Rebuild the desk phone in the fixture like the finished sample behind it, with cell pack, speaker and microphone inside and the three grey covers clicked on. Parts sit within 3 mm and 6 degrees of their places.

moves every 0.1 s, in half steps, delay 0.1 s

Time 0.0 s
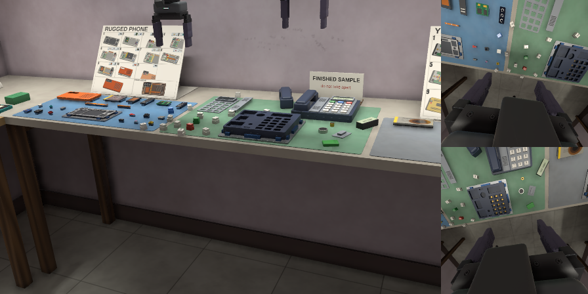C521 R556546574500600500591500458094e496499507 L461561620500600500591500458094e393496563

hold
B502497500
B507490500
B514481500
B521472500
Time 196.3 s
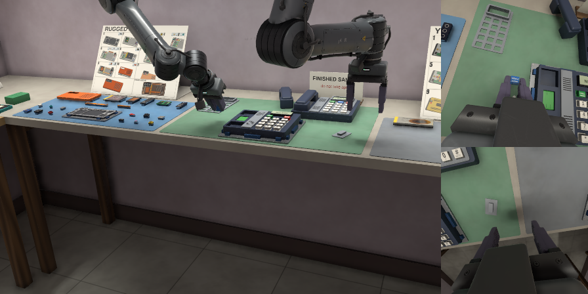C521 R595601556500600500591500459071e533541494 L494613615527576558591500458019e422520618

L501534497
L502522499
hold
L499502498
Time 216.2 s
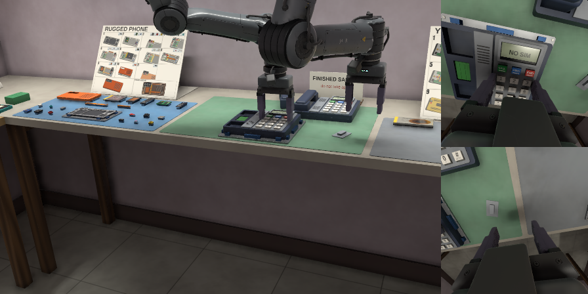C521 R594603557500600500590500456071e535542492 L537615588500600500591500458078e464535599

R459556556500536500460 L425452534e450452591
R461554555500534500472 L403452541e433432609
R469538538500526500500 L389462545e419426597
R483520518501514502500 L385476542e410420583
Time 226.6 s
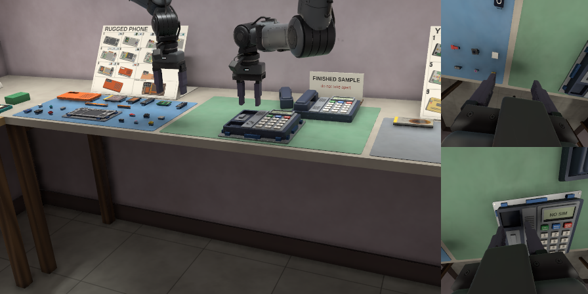C521 R521608612500600500594500465048e552544530 L456599619500600500591500459078e391492619

R575468607500482500500e519460603
R576466608500482500500
R576464608500484500500
R572468602499484498500
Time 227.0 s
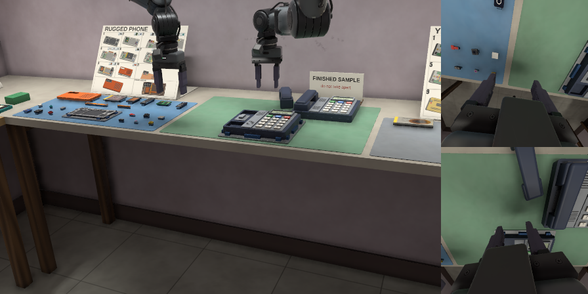C521 R538601636499600499598500478048e556535552 L456599619500600500591500459078e391492619

R565470594500484500500
R554476577500488500500
R533486546500494500500
R513496518
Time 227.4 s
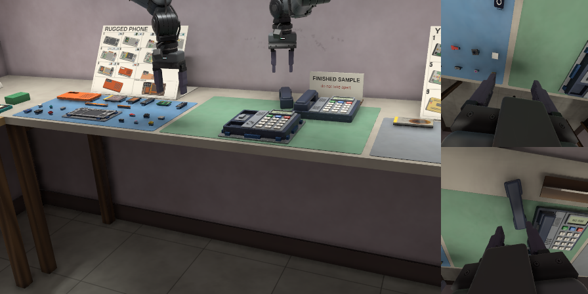C521 R553594658500600498599500490048e563514576 L457598619500600500591500459078e391492619

R505502504
hold
hold
hold
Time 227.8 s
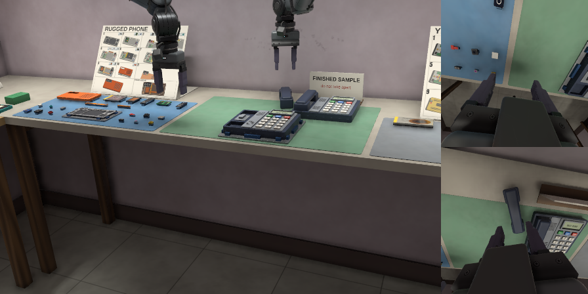C521 R554594659499600498600501490048e563513577 L456599619500600500591500459078e391492619

hold
hold
R500508500e500508500 L500508500e501504502
R500524500e500524500 L500524500e501520502
R499540498e501536502 L500540500e500536500
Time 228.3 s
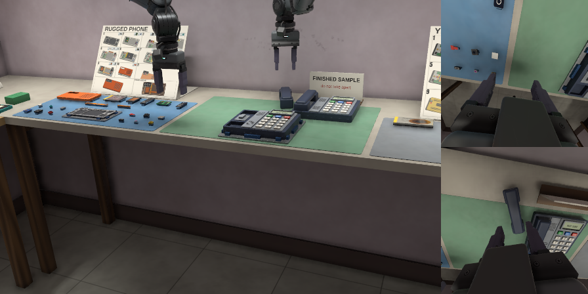C521 R554594659499600498599500490048e563514577 L456599619500600500591500459078e391493620

R499550498e499538503 L499548498e502544499
R500550500e499536503 L500550500e502544499
R501540502e500538500 L501542502e500540500
R501536502e500540500 L500536500e500538500
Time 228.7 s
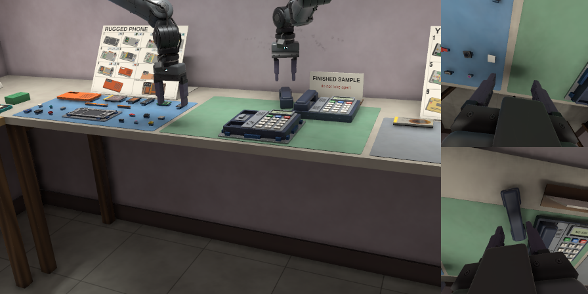C521 R554606659499600498600500490048e563524577 L456611619500600500591500459078e392504620

R500532500e502542499 L500530500e497536499
R500518500e502536496 L500518500e496524500
hold
hold
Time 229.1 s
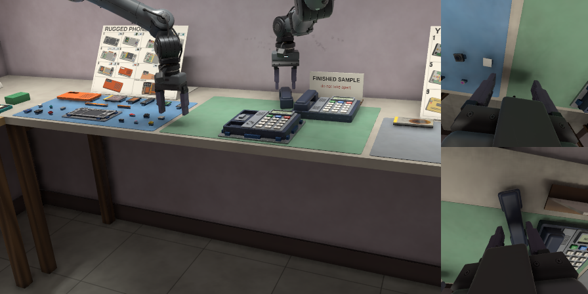C521 R554611659499600498600500490048e563531577 L456616619500600500591500459078e391509620

hold
hold
R501514497
R503528498
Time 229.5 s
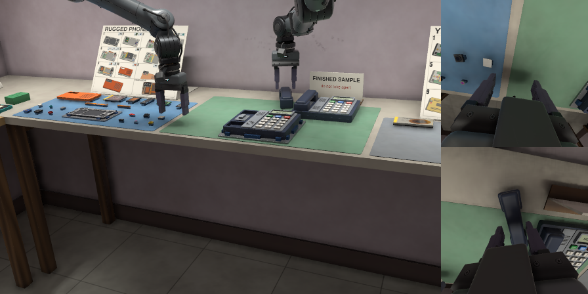C521 R554611659499600498599500490048e563530577 L456616619500600500591500459078e391509620

R503532498
R502528499
R500518500
hold
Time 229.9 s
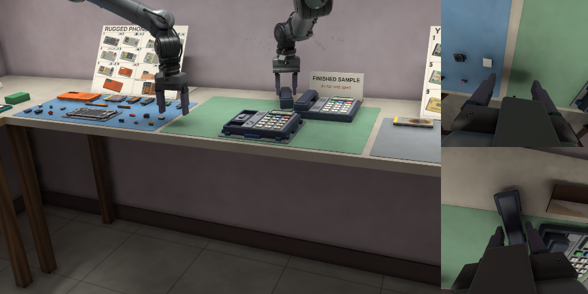C521 R555617659499600498599500490048e562528579 L456616619500600500591500459078e391509620

hold
R500500500502500499483
hold
hold
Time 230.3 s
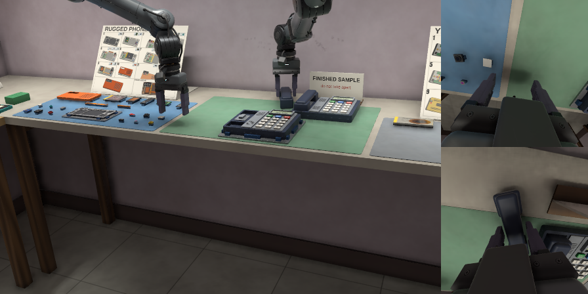C521 R555618659500600499600500490048e562528578 L456616619500600500591500459078e391509620

hold
hold
hold
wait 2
R500496500e499488505 L500496500
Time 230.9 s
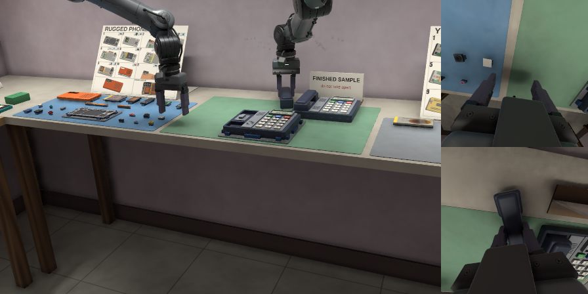C521 R555618659500600499600500490035e562529578 L456616619500600500591500459078e391509620

R500484500e499476505 L500482500e500482500
R501466502e499464503 L500468500e500468500
R501452502e500460500 L498456501e499458498
R500446500e502462496 L500448500e497452499
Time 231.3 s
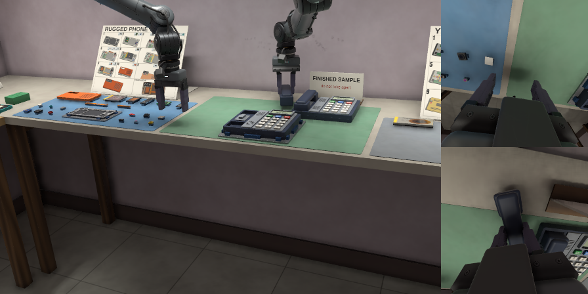C521 R555614659500600499600500490035e562524579 L456612619500600500591500459078e391505620

R499446498e502462496 L500448500e498452501
R500454500e500458500 L500454500e500456500
R501466502e496454505 L500466500e503462501
R500480500e494462506 L500482500e503474501
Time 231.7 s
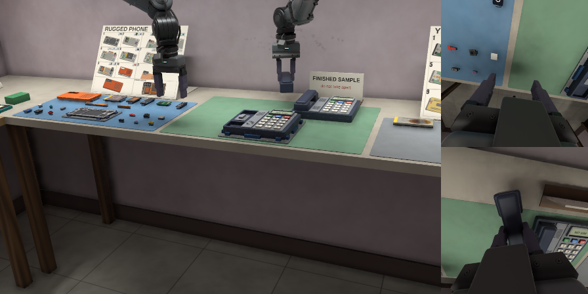C521 R555603659500600499600500490035e563515578 L456601619500600500591500459078e391495620

Re497482507
hold
R500500500
hold
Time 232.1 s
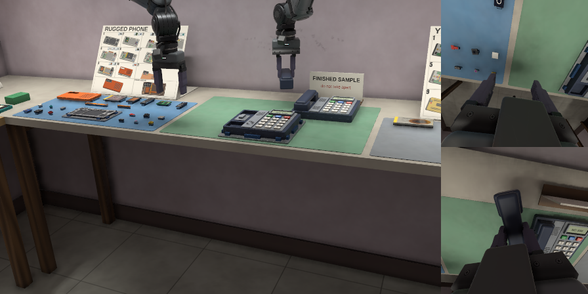C521 R555601659500600499600500490035e562510579 L456599619500600500591500459078e391492620

hold
hold
Re499482514
Re499470522
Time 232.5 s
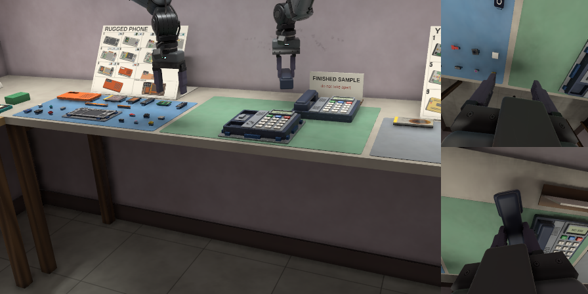C521 R555601659500600499599500490035e562510579 L456598619500600500591500459078e391492620

Re496468521
Re492466521
R495498496e490474518
R491498489e496482512
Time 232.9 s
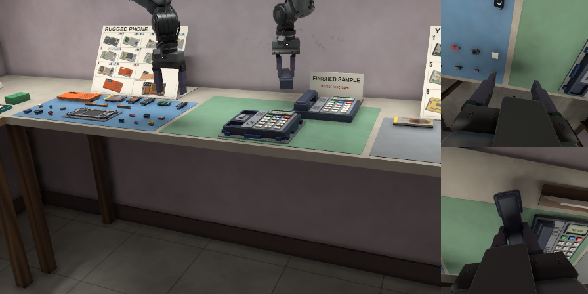C521 R555601659500600499600500490035e562503583 L456598619500600500591500459078e391491620

R483498475500504500500e503498501
R473498460500508500500e519524486
R465500446498508501500e535546469
R454502429497510502500e543562455
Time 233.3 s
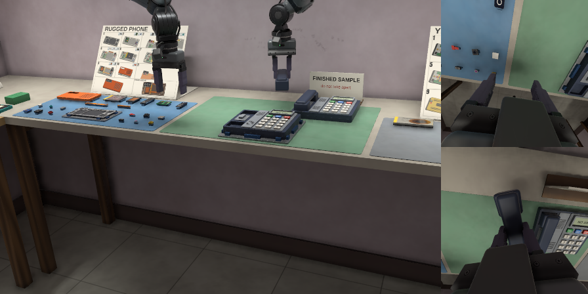C521 R549600651500600499599500486035e565506581 L456598619500600500591500459078e391492620

R444500420498512501500e537570442
R439500411500514500500e522572437
R436500410500514500500
R440500417500514500500e500548451
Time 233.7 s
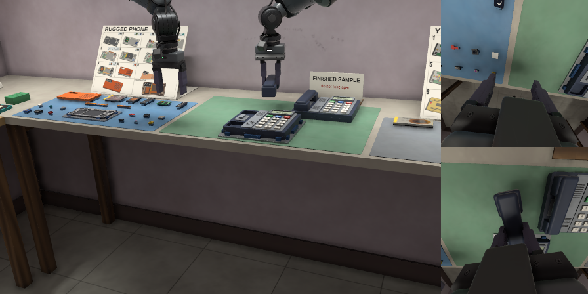C521 R536601632500600499597499476035e571521568 L456598619500600500591500459078e391492620

R443496427501514502500e522510482
R445500426501512502500e534488502
R443506418500514500500e523494500
R437516412498514501500e507504493
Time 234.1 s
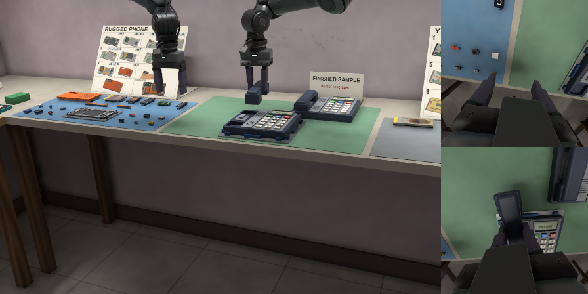C521 R525601617500600500595500468035e575522565 L456598619500600500591500459078e391492620

R440528417498512501500e498508489
R453530435500510500500e491516485
R472522461500508500500e491516485
R484514482
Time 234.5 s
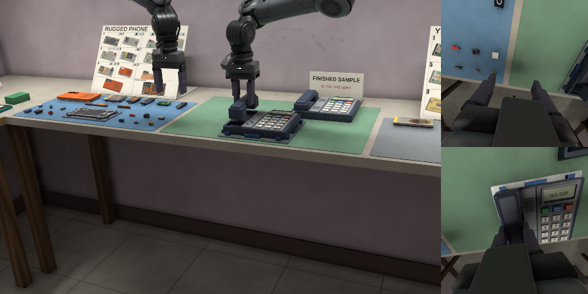C521 R513607599501600500591499459035e575525562 L456598619500600500591500459078e391492620

R495510496
R500508500
R501504502
hold
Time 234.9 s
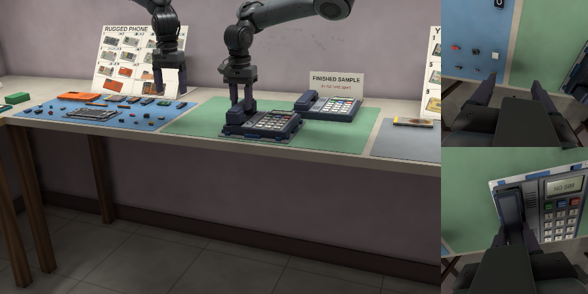C521 R512609598500600500591499459035e574526561 L456598619500600500591500459078e391492620

hold
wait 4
R500504500
R501508502
R500512500
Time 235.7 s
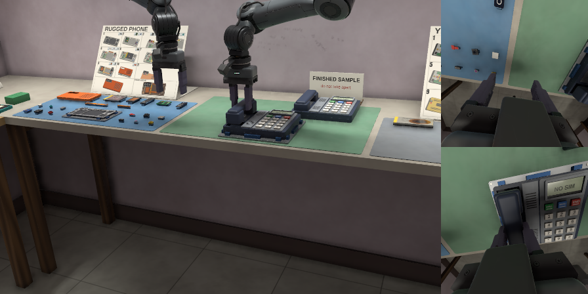C521 R513609599500600500591500459035e574526561 L456598619500600500591500459078e391492620

R498512501
R500512500
R499514498
hold
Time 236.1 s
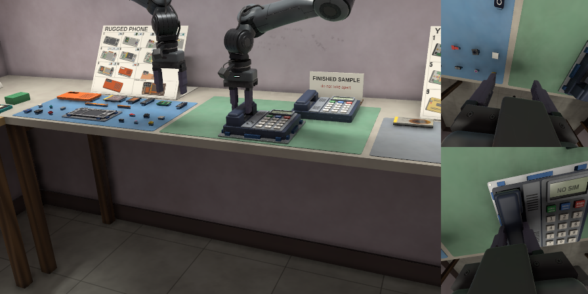C521 R513612599500600500591499459035e574527561 L456598619500600500591500459078e391492620

hold
hold
R499500498501500502510
R499500498501500502506
hold
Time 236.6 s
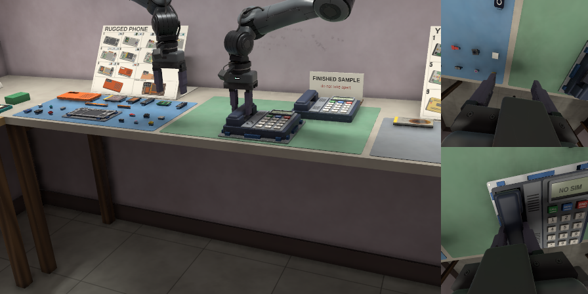C521 R512613599500600501591500459035e574527560 L456598619500600500591500459078e391492620

hold
hold
hold
hold
hold
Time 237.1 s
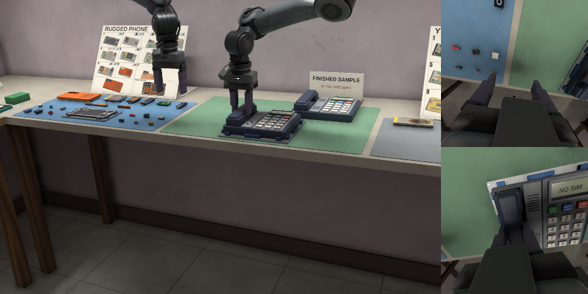C521 R512613599500600501591500459038e574527560 L456598619500600500591500459078e391492620

R500500500
hold
R501496502 L500500500500500500516
R500488500
R505468497499500498540
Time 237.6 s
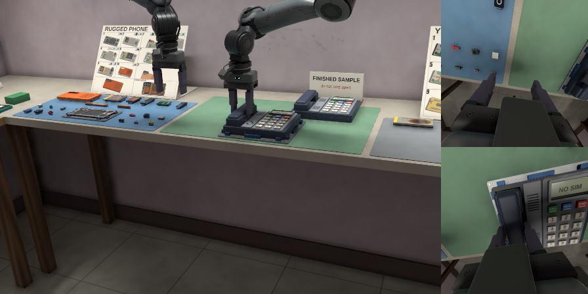C521 R512612599500600500591500459041e574527560 L456598619500600500591500459078e391492620

R513442494500500500540e518482515
R534432486500500500540e554456530
R566440467499500498540e588440528
R592458451499500498536e605448499
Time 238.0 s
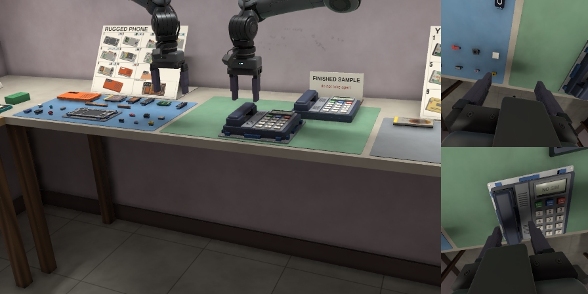C521 R520599595500600501591500459073e585519565 L456598619500600500591500459094e391492620

R605480443e610454473
R609494440e612440469
R610500442e606432463
R608500443e598450438
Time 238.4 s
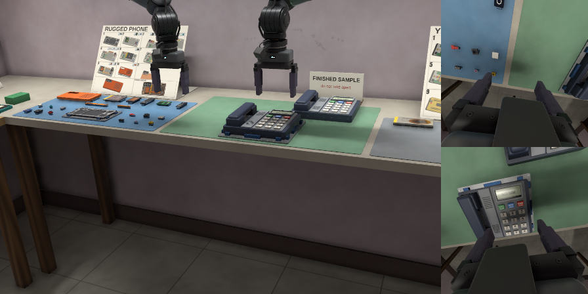C521 R541596584501600501591500459094e604510561 L456598619500600500591500459094e391492620

R607500441e591462414
R607500441e582470396
R608500443
R604502444
